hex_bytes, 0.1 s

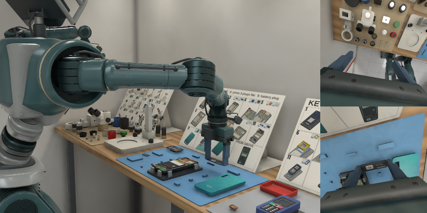R 198 367 1072, 1 100 0, 59 0 -81, 72. L -357 119 1551, 0 100 0, 60 0 -80, 110. Base. Camera 415, 0 17 99, 100 -1 0

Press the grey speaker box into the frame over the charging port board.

6AE7527D9800800800608800800800800800800000800800800
